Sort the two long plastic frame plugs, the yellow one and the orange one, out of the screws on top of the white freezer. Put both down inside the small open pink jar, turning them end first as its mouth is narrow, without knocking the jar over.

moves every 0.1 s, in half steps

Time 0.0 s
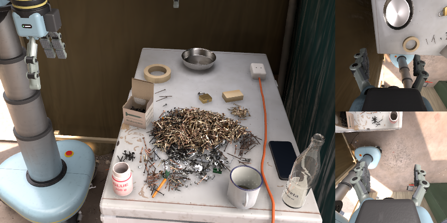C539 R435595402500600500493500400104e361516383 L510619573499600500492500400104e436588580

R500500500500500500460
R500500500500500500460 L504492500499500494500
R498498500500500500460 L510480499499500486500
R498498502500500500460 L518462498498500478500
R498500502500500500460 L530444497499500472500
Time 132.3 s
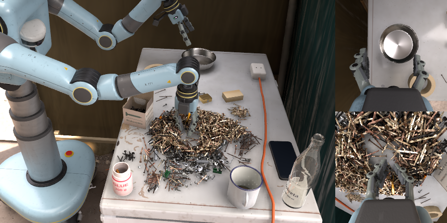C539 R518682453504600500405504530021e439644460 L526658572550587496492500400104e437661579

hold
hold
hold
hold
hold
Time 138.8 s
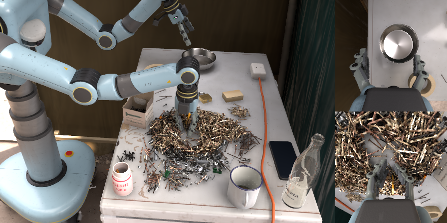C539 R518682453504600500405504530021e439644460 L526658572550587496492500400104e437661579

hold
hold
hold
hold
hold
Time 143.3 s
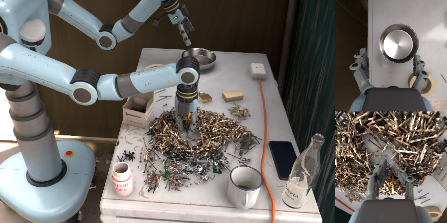C539 R518682453504600500405504530021e439644460 L526658572550587496492500400104e437661579

hold
hold
hold
hold
hold
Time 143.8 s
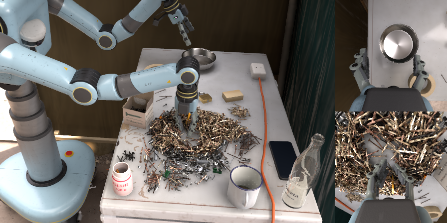C539 R518682453504600500405504530021e439644460 L526658572550587496492500400104e437661579

hold
hold
hold
R498492502
R500478504
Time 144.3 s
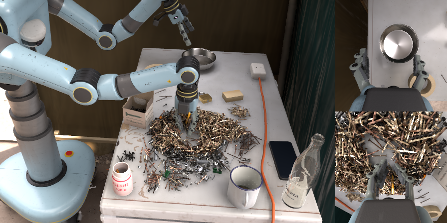C539 R518681453503600500405503530022e439644460 L526658572550587496492500400104e437661579

R503458514504500498500
R505446529506500499500
R509456547508500497500
R513478564510500497500
R513498564510500497500
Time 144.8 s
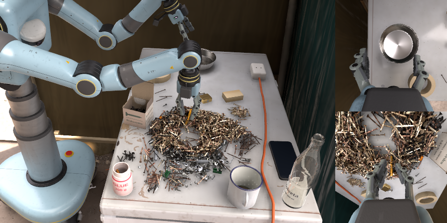C539 R520672465506600507405503530023e441640463 L526658572550587496492500400104e437661579

R512504554510500497500
R510508539510500497500
R507506525508500497500
R503502512
hold
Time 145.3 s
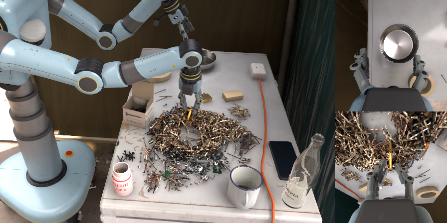C539 R523673472508599513405503530023e441639466 L526658572550587496492500400104e437661579

hold
hold
hold
hold
hold
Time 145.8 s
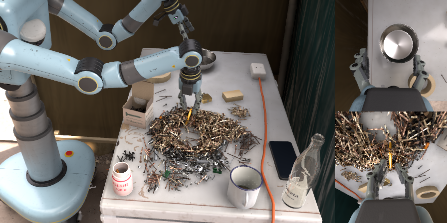C539 R522673472508599513405503530023e441639466 L526658572550587496492500400104e437661579

hold
hold
hold
hold
hold
